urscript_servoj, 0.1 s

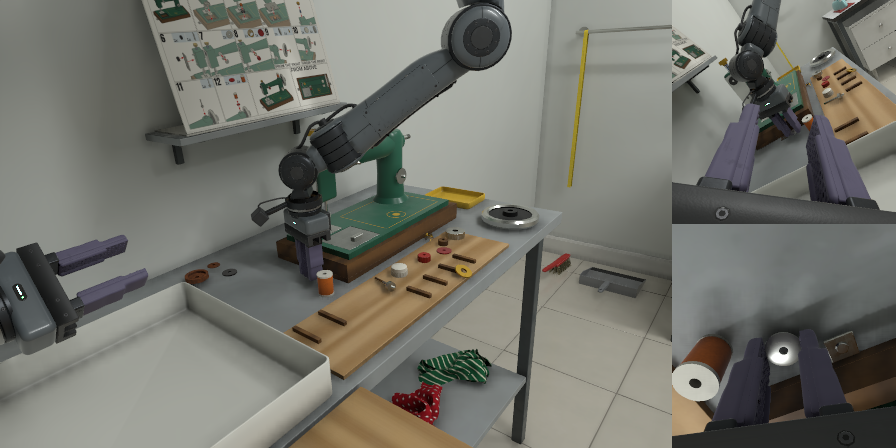R joints -6 3 -40 69 3 -62 142, 260 -47 27, 0 0 -100, 97 -24 0, 25. L joints 2 51 -85 50 62 93 -156, 153 328 225, 1 -100 0, -72 -1 -69, 38. Torso joints 690. Base. Camera -373 507 449, 66 -66 -36, -73 -68 -7
servoj([-0.1052, 0.0587, -0.7054, 1.2021, 0.0541, -1.0820, 2.4757]) # right
rq_move(186) # right
servoj([0.0345, 0.8948, -1.4775, 0.8674, 1.0802, 1.6260, -2.7175]) # left
rq_move(152) # left
set_torso([0.690])
set_base([0.000, 0.000, 0.0000])

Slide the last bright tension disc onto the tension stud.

servoj([-0.1671, 0.1098, -0.6996, 1.3687, 0.0644, -1.1246, 2.4639]) # right
rq_move(199) # right
